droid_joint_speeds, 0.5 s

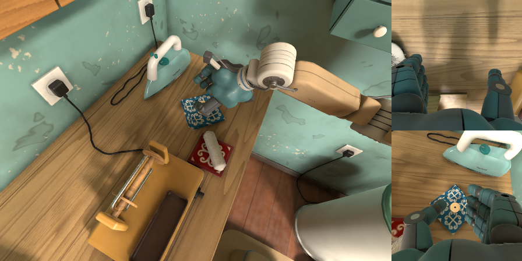R joints 9 49 112 -146 78 -78, 573 -469 97, 60 -12 -79, 5 -98 19, 50, tips 0 -39 180, 43 36 184, 14 36 184, -14 36 184, -43 36 184. L joints 51 16 64 18 -110 98, 660 241 78, 2 0 -100, -1 -100 0, 156, tips 0 97 180, 43 -93 183, 14 -93 183, -14 -93 183, -43 -93 183. Torso joints 498. Camera 443 -73 558, 17 -48 -86, -89 -44 7

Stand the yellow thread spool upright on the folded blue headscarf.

[0.07, 0.20, 0.36, 0.16, 0.30, 0.29, 0.68, 0.000, 0.000, 0.000, 0.000, 0.000, 0.000, 0.000, 0.000, 0.000, 0.000, 0.000, 0.000, 0.000, 0.000, 0.000, 0.00, 0.00, 0.00, 0.00, 0.00, 0.00, 0.00, 0.000, 0.000, 0.000, 0.000, 0.000, 0.000, 0.000, 0.000, 0.000, 0.000, 0.000, 0.000, 0.000, 0.000, 0.000, 0.000]
